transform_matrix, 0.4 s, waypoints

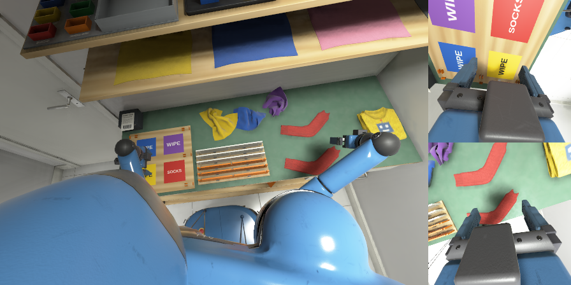R 383 -621 224, 42 -7 -91, -17 -98 0, 94. L 434 281 128, 0 0 -100, -100 0 0, 94. Base. Camera 112 -122 1044, 39 6 -92, -10 -99 -11
right matrix: 0.891 -0.174 0.419 0.383 -0.157 -0.985 -0.074 -0.621 0.425 0.001 -0.905 0.224; gripper: 0.094
left matrix: -0.002 -1.000 0.000 0.434 -1.000 0.002 0.003 0.281 -0.003 0.000 -1.000 0.128; gripper: 0.094
base: 0.000 0.000 0.000

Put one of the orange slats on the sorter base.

right matrix: 0.891 -0.174 0.418 0.383 -0.157 -0.985 -0.074 -0.621 0.425 0.001 -0.905 0.224
left matrix: -0.001 -1.000 0.000 0.429 -1.000 0.001 0.003 0.217 -0.003 0.000 -1.000 0.128; gripper: 0.079
